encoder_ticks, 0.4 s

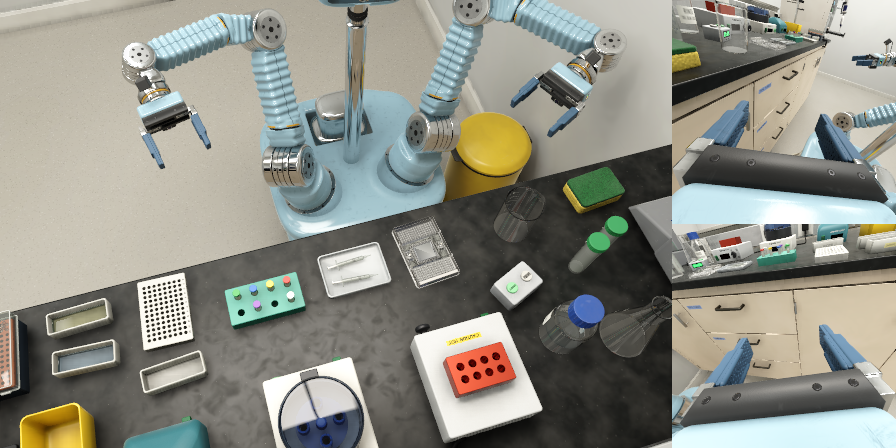R joints 26 -52 -32 106 34 81 102, 147 -434 900, 94 22 -27, 24 -97 2, 94. L joints 4 -28 -28 102 49 99 90, 270 311 915, 41 -89 -20, -91 -41 0, 94. Torso joints 183. Camera 907 -319 1912, -44 13 -89, 28 96 0
2344,1460,1683,3253,2440,2975,3207,94,2088,1731,1732,3209,2600,3178,3072,94,183

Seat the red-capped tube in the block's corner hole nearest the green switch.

2345,1459,1683,3257,2440,2972,3205,94,2089,1730,1731,3212,2600,3177,3069,94,225
